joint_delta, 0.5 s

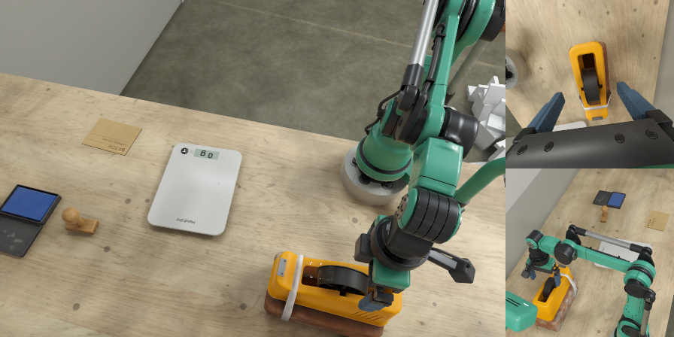R joints -37 0 93 0 90 80, 242 179 213, 0 0 -100, 69 72 0, 76. Camera 435 209 661, -27 -47 -84, -86 50 -1

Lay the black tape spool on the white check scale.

R535525598501500474478
